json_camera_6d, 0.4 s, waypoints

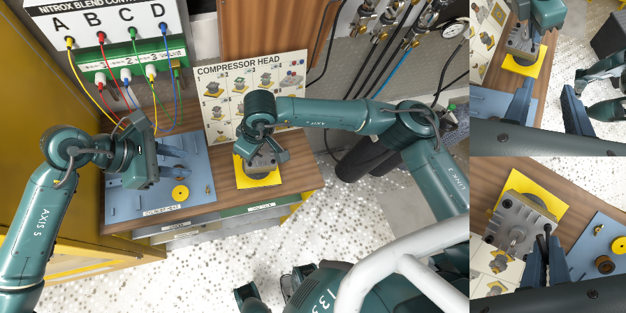R 46 -5 672, -1 41 91, -60 73 -34, 5. L -109 14 522, 69 14 71, 24 88 -40, 34. Base. Camera 807, 0 -42 -91
{"right": {"position": [0.046, -0.005, 0.672], "rotation": [0.802, 0.548, -0.239, -0.598, 0.726, -0.339], "gripper": 0.005}, "left": {"position": [-0.109, 0.014, 0.522], "rotation": [0.688, -0.446, -0.572, 0.237, 0.884, -0.404], "gripper": 0.034}, "base": [0.000, 0.000, 0.000]}

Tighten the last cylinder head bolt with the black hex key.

{"right": {"position": [0.045, -0.003, 0.671], "rotation": [0.301, 0.871, -0.388, -0.954, 0.274, -0.125], "gripper": 0.000}, "left": {"position": [-0.109, 0.015, 0.522], "rotation": [0.689, -0.446, -0.572, 0.237, 0.884, -0.404], "gripper": 0.034}, "base": [0.000, 0.000, 0.000]}
